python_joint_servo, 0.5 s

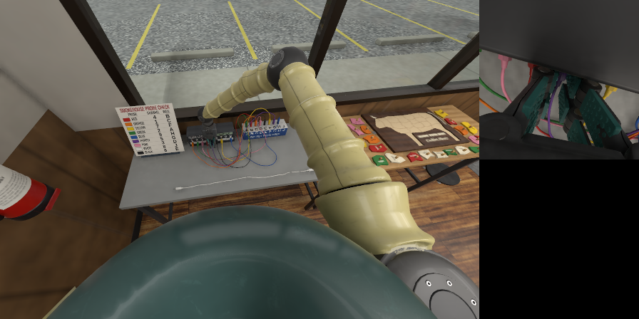R joints 99 0 41 74 -61 -47 55, 800 101 46, 0 0 -100, 6 -100 0, 12. Torso joints 809. Base. Head -6 55. Camera 120 -8 826, 57 -6 -82, -10 -99 0
arm.servo_j([1.728, -0.006, 0.710, 1.299, -1.065, -0.827, 0.966])
arm.gripper.move(0.012)
torso.move(0.809)
base.move(0.000, 0.000, 0.000)
head.move(-0.100, 0.964)

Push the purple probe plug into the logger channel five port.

arm.servo_j([1.706, 0.002, 0.734, 1.267, -1.083, -0.845, 0.956])
arm.gripper.move(0.000)
head.move(-0.102, 0.963)
